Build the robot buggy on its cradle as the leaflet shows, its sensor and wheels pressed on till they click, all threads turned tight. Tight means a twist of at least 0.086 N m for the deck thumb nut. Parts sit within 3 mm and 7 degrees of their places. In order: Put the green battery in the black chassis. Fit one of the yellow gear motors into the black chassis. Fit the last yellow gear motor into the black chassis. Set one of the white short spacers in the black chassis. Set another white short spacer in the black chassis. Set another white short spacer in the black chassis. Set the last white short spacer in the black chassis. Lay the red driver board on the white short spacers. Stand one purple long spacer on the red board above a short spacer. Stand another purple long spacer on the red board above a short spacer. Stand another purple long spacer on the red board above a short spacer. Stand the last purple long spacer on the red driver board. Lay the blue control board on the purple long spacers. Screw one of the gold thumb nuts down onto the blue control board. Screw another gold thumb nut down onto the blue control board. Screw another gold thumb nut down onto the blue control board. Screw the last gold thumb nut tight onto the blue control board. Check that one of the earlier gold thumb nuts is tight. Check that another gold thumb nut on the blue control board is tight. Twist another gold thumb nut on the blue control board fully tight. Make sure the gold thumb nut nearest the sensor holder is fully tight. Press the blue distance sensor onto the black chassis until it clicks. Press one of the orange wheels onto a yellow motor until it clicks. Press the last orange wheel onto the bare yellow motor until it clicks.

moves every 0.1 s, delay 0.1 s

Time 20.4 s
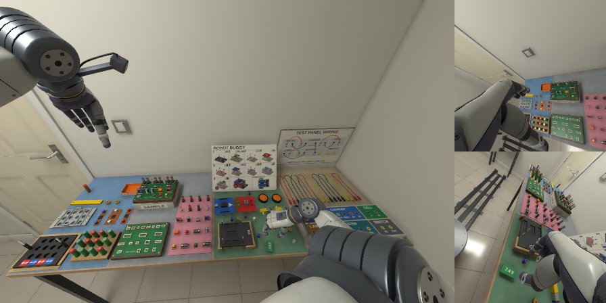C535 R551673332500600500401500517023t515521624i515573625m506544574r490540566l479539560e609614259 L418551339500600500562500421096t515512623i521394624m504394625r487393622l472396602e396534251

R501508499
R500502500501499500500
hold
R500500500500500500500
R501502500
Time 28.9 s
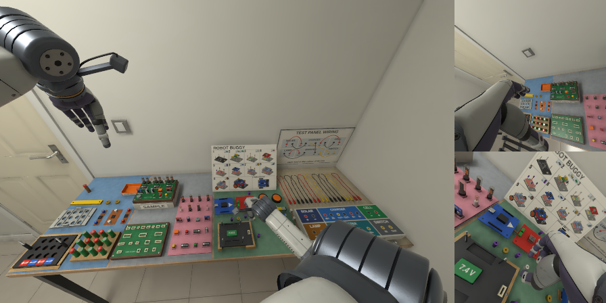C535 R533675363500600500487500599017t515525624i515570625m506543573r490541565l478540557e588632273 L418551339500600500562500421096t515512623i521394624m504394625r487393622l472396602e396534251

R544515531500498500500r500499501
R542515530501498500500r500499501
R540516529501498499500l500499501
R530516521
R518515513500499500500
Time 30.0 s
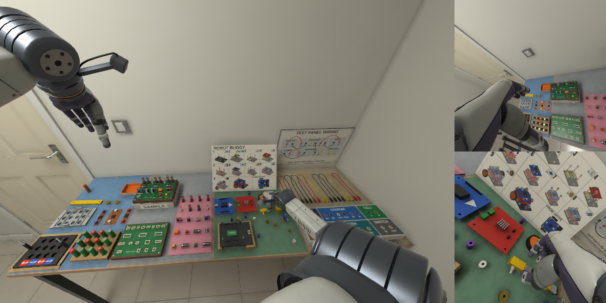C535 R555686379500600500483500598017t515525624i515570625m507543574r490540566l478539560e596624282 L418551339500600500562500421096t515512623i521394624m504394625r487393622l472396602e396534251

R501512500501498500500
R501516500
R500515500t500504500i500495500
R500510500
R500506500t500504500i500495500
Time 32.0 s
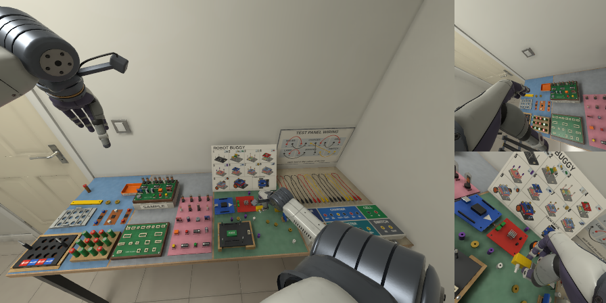C535 R542672367500600501484499599006t515531624i516560625m507544566r490540558l479539553e595627275 L418551339500600500562500421096t515512623i521394624m504394625r487393622l472396602e396534251

R457490460499502500500
R458490461499502500500
R457489461500503500500m500501499r500501499l500501499
R457490460500503500500
R459494463500502500500
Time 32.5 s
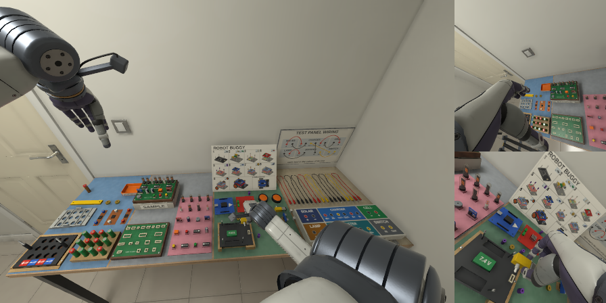C535 R521667346500600501489499599006t516531624i516560625m507544563r490541557l478541551e583635265 L418551339500600500562500421096t515512623i521394624m504394625r487393622l472396602e396534251

R463502466499502500500r499501499l500501500
R471517473499502500500e481507483
R481534483
R491541491
R497535497500500501500
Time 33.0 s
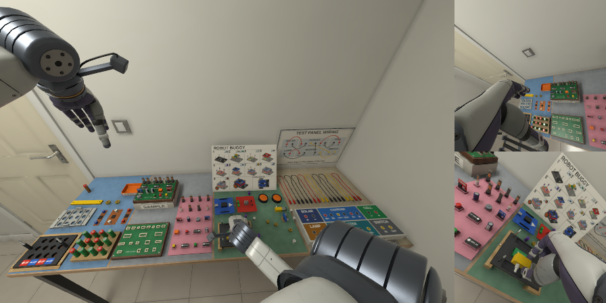C535 R508678334501600500492500600006t516531624i516560625m507545563r490542556l478542551e574638257 L418551339500600500562500421096t515512623i521394624m504394625r487393622l472396602e396534251

R500522499
R500509500
hold
hold
hold
hold
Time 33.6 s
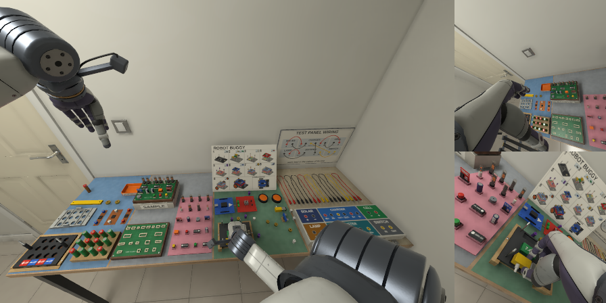C535 R508683334500600500492500600006t516531624i516560625m507545563r490542556l478542551e574638255 L418551339500600500562500421096t515512623i521394624m504394625r487393622l472396602e396534251

R501502501
R501503501
R500503501
R500503500
R500503500
R500503500
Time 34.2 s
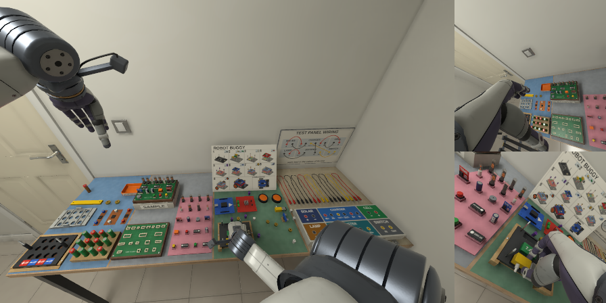C535 R508685334500600500492500600006t516531624i516560625m507545563r490542556l478542551e574638255 L418551339500600500562500421096t515512623i521394624m504394625r487393622l472396602e396534251

R500503500
R500503500
R500503500500500499500
R500503500t501506499i501495499
Rt499500500i500499500
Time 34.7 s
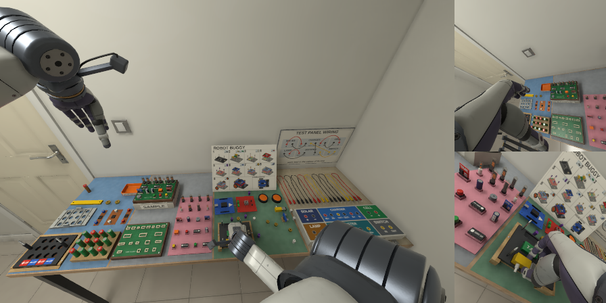C535 R508686334500600500492500600007t516531624i516560625m507545563r490542556l478542551e574638255 L418551339500600500562500421096t515512623i521394624m504394625r487393622l472396602e396534251

Rt500498500i500502500
Rt500497500i499503500
hold
Rt500499500
Ri500502500m500500502r500500503l501498502
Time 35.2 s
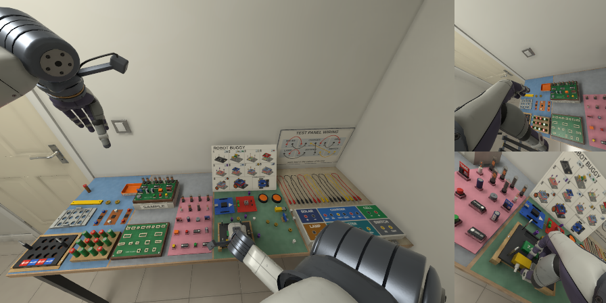C535 R508686334500600500492500600012t516528625i515564626m507545563r490542556l478542551e574638255 L418551339500600500562500421096t515512623i521394624m504394625r487393622l472396602e396534251

Rm500499507r500499504l500499503
Rm500499505r500498507l501498506
hold
Rm499500502r500500503l500500503
Rr500500502l500500502
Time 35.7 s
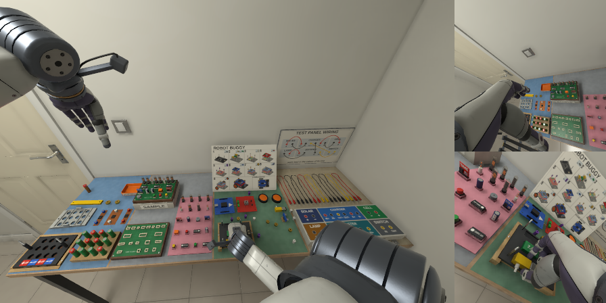C535 R508686334500600500492500600012t516528625i515565626m506543569r490541563l478540557e574638255 L418551339500600500562500421096t515512623i521394624m504394625r487393622l472396602e396534251

Rm500500502r500500502
R500497500m500500502
R500486500m500500502r500500502l501500501
R501473501t500497500i500504500m500500502r500500501
R507465505500500499500m500500502e506499510
R514465510500500497500m500500502e509498516
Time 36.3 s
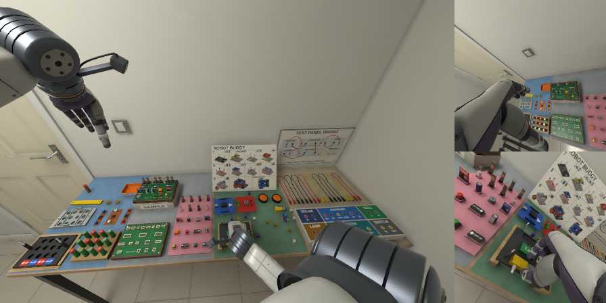C535 R508679334500600500492500600014t515526625i515567626m506543572r490540566l479539559e575638257 L418551339500600500562500421096t515512623i521394624m504394625r487393622l472396602e396534251

R525477518500500494500e514496519
R535491525501499492500e518494519
R541502529501499491500e521492518
R543508530500500490500e521491517
R544510530500500490500e520489517
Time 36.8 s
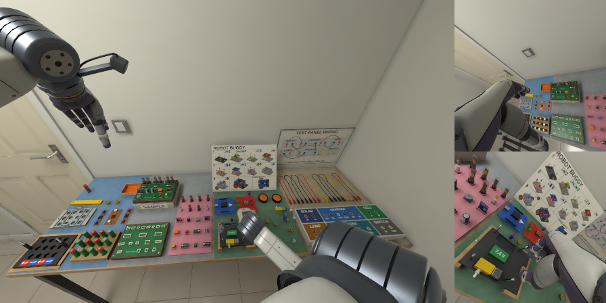C535 R524672346512599502491499600017t515525625i515569626m506543574r490540566l479539559e583635266 L418551339500600500562500421096t515512623i521394624m504394625r487393622l472396602e396534251

R544510530501499490500e519489516
R543510530501499490500e518489515
R543510530501500490500e516489516
R544509531501500490500
R543509530501499490500
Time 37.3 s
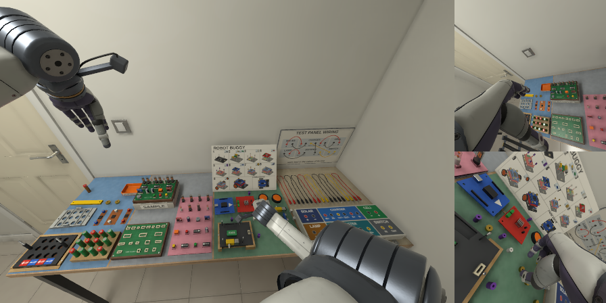C535 R547677362530595503490500600017t515525625i515569626m506543574r490540566l479539559e592629275 L418551339500600500562500421096t515512623i521394624m504394625r487393622l472396602e396534251

R543510530501499490500
R543510530501500491500
R542511529501500491500
R538512526501499491500e506491516
R528513520501499493500e503494513
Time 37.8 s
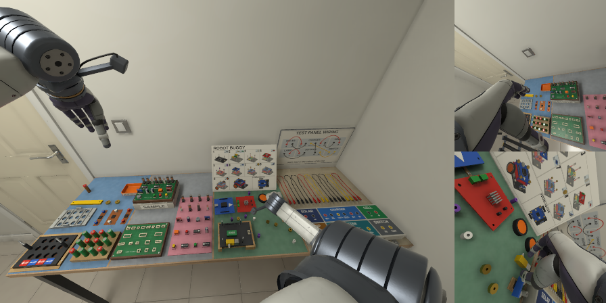C535 R570682377545589504489501599017t515525625i515569626m506543574r490540566l479539559e596624283 L418551339500600500562500421096t515512623i521394624m504394625r487393622l472396602e396534251

R518512512501500496500
R507508505
hold
hold
hold
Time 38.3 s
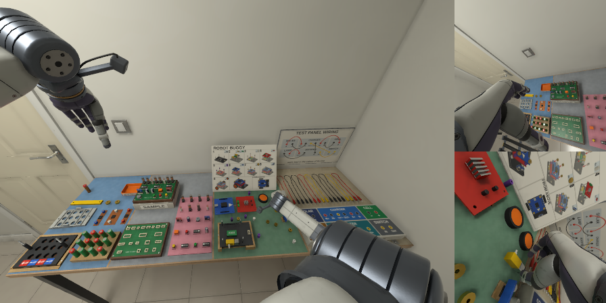C535 R576686382550587505489500599017t515525625i515569626m506543574r490540566l479539559e596624285 L418551339500600500562500421096t515512623i521394624m504394625r487393622l472396602e396534251

hold
R500497500500500497500
R500495499501499494500
R499501499501499488500
R499509499501500484500
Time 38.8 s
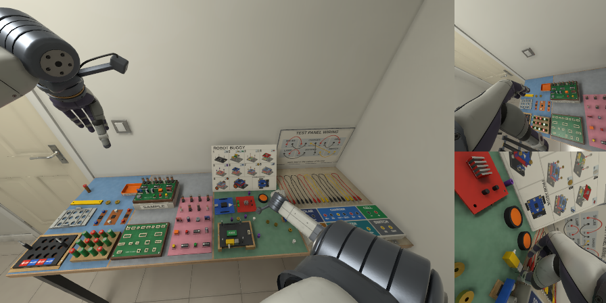C535 R576685382557582507488500599017t515525625i515569626m506543574r490540566l479539559e595625286 L418551339500600500562500421096t515512623i521394624m504394625r487393622l472396602e396534251

R498512500502500485500
R499511500502499488500t500506500i500494500
R499515499
R500517499500500497500t500506500i500494500
R500512500t499505500i500493500
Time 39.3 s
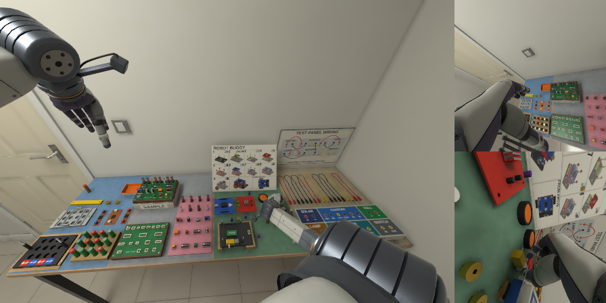C535 R576692382570571509488500599008t516530625i515564626m506543574r490540566l479539559e588629287 L418551339500600500562500421096t515512623i521394624m504394625r487393622l472396602e396534251

Rt499505500i500493500
Rt500501499i500496499
Rt501506498i501493498m500500499r500500499
Rt502511496i502490496m500500497r500500497l500500497
Rt502513496i502489496
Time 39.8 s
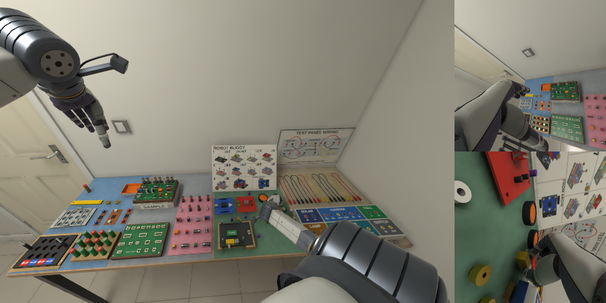C535 R576693382570570509488500599006t515531624i515561626m506543573r490540565l479539558e587629288 L418551339500600500562500421096t515512623i521394624m504394625r487393622l472396602e396534251

Ri502489496m500500497r500500497
R500498500500503500500m500500497r500500497l501501498
R500493501500507500500m500500497l501501498
R500491502500512500500t501511497m500500497r500500497l501501498
R499492503500517500500m500500497l500500498
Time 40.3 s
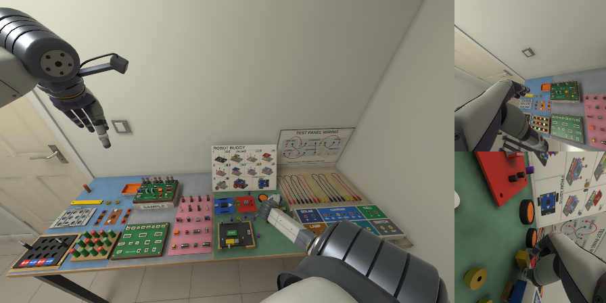C535 R577691382571571502497500600005t515532624i516561626m507544568r490540561l479540554e584631289 L418551339500600500562500421096t515512623i521394624m504394625r487393622l472396602e396534251

R499495503500519500500m500500497r500501497l500500498
R499498503500520500500
R500501503500520500500m500500497r500501498l500501498
R500502503500519500500
R500501503500516500500
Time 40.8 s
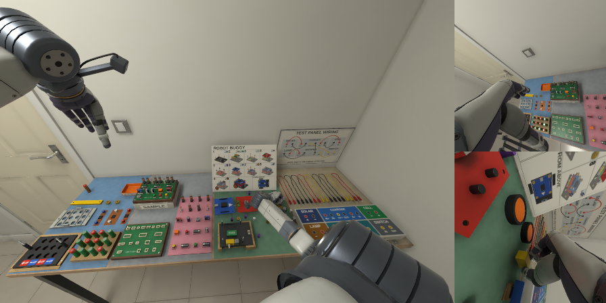C535 R576690382567571478531500595006t515532624i516561626m507544564r490541557l478541552e571634297 L418551339500600500562500421096t515512623i521394624m504394625r487393622l472396602e396534251

R500501502500512500500m500501499r500501499l500501499
R500501501500507500500
R500500500500503500500
hold
hold
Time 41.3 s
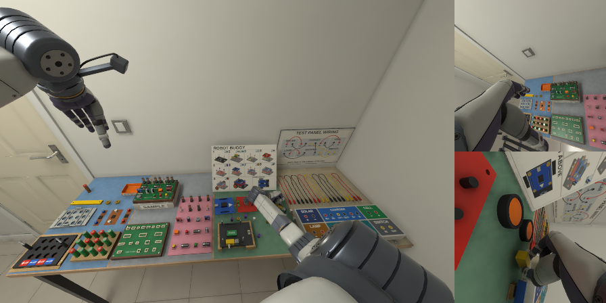C535 R576691383564571470543500590006t515532624i516561626m507545563r490542556l478542551e566634300 L418551339500600500562500421096t515512623i521394624m504394625r487393622l472396602e396534251

hold
R500501500
R501503500499499500500
R501504499499498500500
R500504500
R500503500
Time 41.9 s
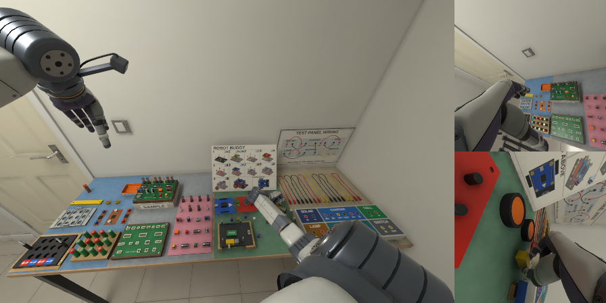C535 R576692382564571470541501591006t515532624i516561626m507545563r490542556l478542551e566634300 L418551339500600500562500421096t515512623i521394624m504394625r487393622l472396602e396534251

R500503500
R500503500
hold
R500501500
R500501500
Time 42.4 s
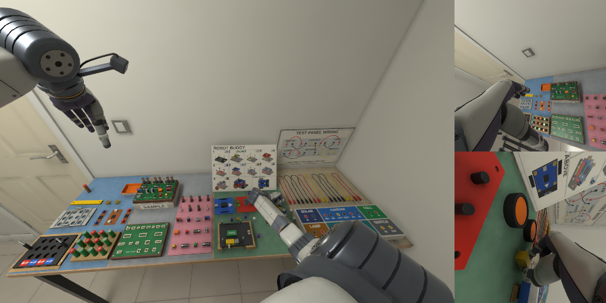C535 R576693382564571471541501591006t515532624i516561626m507545563r490542556l478542551e566634300 L418551339500600500562500421096t515512623i521394624m504394625r487393622l472396602e396534251

R500502500
hold
R500500500
Rt503511497r499501499
hold
hold
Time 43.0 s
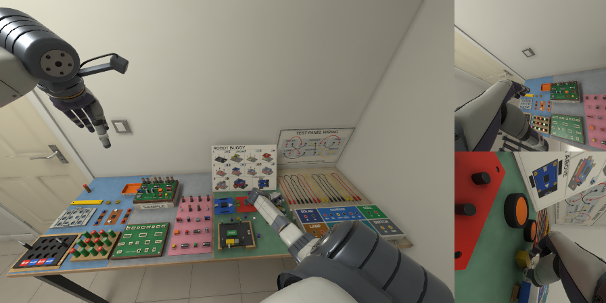C535 R576693382564571471541501591006t516532624i516561625m507545563r490543556l478542551e565634300 L418551339500600500562500421096t515512623i521394624m504394625r487393622l472396602e396534251

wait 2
Rt501511497i501490497
Rt501505499i501496499
Rt500499500i500501500
Rt500497500i500502500
Rt500497500i499503500
Ri500502500
Ri500502500m500500502r500499502l500499501
Rm500500504r500499504l500499503
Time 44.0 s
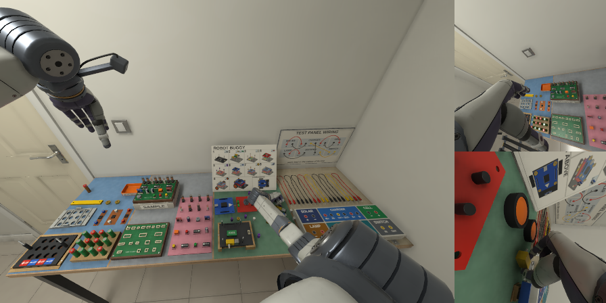C535 R576693382564571471541501591011t515528624i515564626m507545563r489543556l478542551e565634300 L418551339500600500562500421096t515512623i521394624m504394625r487393622l472396602e396534251

Rm500499504l501498506
Rm500499507r500499506l501499503
Rm499500505r500500504l500500502
Rm499501504r500501503l501498503
Rm500500502r500500502
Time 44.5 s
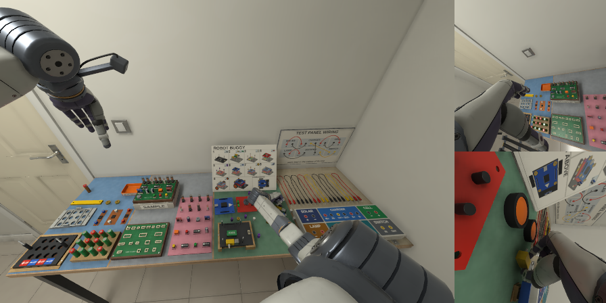C535 R576693382564571471541501591011t515528624i515566626m506544571r490541563l478540556e565634300 L418551339500600500562500421096t515512623i521394624m504394625r487393622l472396602e396534251

Rm500500502r500500502l501499503
R500498500501500501500m500500502
R500492499502500504500m500500502r500499501
R501488499504500508500t500496500i500504500
R502487499506500512500r500499501
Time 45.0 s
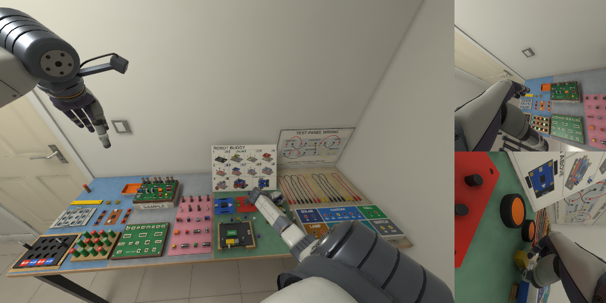C535 R576691382560575473541501591013t515527624i516566626m506544574r490541565l479539559e568634298 L418551339500600500562500421096t515512623i521394624m504394625r487393622l472396602e396534251

R503489499507501514500
R503492499507501515500
R503494498508500516500
R503496498508500516500
R503496498508500516500
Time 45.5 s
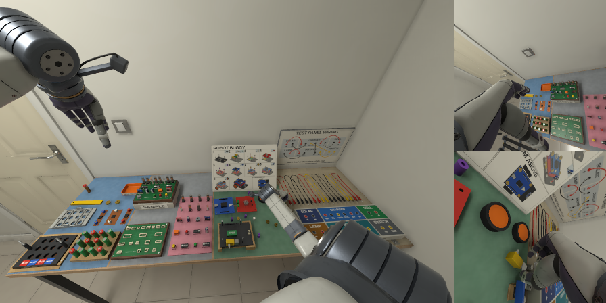C535 R577687382537591483541500591017t515524624i516569626m506544574r490540566l479539559e576635289 L418551339500600500562500421096t515512623i521394624m504394625r487393622l472396602e396534251

R503497499507501516500
R503497499507500514500
R503498499505500510500
R502499499503500506500
hold
